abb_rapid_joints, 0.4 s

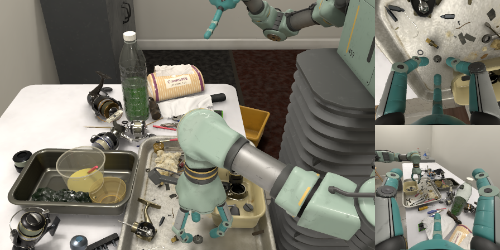R joints 31 51 -2 124 -91 63 -104, 464 -179 309, 43 90 -7, 81 -42 -41, 142, tips 0 -82 147, 71 41 147, -71 41 147. L joints 67 54 -63 95 -145 122 -83, 504 354 41, 0 0 -100, 21 -98 0, 41, tips 0 28 146, 25 -14 147, -25 -14 147. Torso joints 246. Camera 525 812 625, 0 -81 -59, -100 0 0
T_ROB_R: MoveAbsJ [30.9,50.6,-2.4,123.9,-90.6,62.8,-104.5], vmax, fine, tool0;
T_ROB_R: g_MoveTo 142.1;
T_ROB_R: Set_thumb [0.0,-81.8,146.7];
T_ROB_R: Set_index [70.7,40.8,146.8];
T_ROB_R: Set_middle [-70.7,40.8,146.8];
T_ROB_L: MoveAbsJ [67.4,54.2,-63.5,95.4,-145.0,122.3,-83.2], vmax, fine, tool0;
T_ROB_L: g_MoveTo 41.2;
T_ROB_L: Set_thumb [0.0,28.5,146.3];
T_ROB_L: Set_index [24.7,-14.5,146.5];
T_ROB_L: Set_middle [-24.9,-14.2,146.6];
Set_torso [246.1];

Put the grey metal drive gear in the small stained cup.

T_ROB_L: MoveAbsJ [66.2,53.8,-63.3,94.9,-145.1,121.0,-82.7], vmax, fine, tool0;
T_ROB_L: g_MoveTo 26.1;
T_ROB_L: Set_thumb [0.0,21.2,146.5];
T_ROB_L: Set_index [18.3,-10.4,146.2];
T_ROB_L: Set_middle [-18.1,-10.5,146.4];
